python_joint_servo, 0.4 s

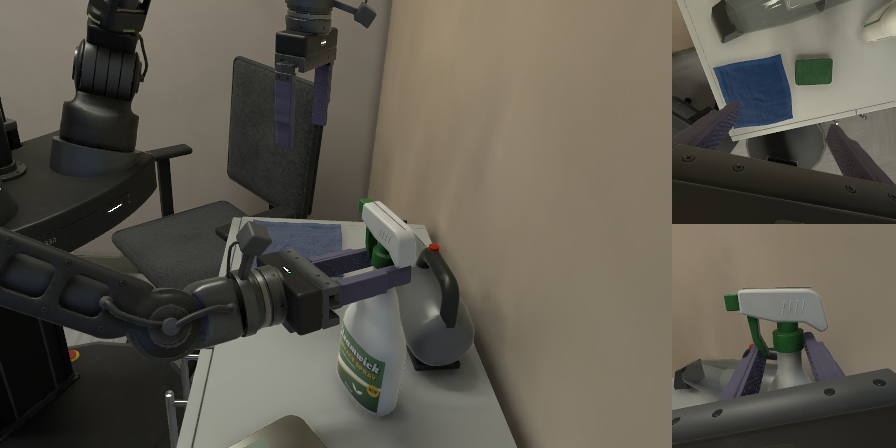R joints 39 59 43 87 -109 -35 24, 725 -54 201, 60 80 0, 79 -59 17, 48. L joints -45 24 -36 84 -6 80 12, 517 134 278, 0 0 -100, 0 -100 0, 110. Torso joints 531. Camera 846 -559 539, -31 82 -49, 92 39 8
right.servo_j([0.683, 1.035, 0.753, 1.526, -1.894, -0.609, 0.423])
right.gripper.move(0.048)
left.servo_j([-0.783, 0.427, -0.624, 1.459, -0.101, 1.397, 0.215])
left.gripper.move(0.110)
torso.move(0.531)

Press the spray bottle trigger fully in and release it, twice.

right.servo_j([0.703, 1.034, 0.782, 1.559, -1.886, -0.586, 0.450])
right.gripper.move(0.061)
left.servo_j([-0.782, 0.428, -0.624, 1.458, -0.100, 1.398, 0.215])
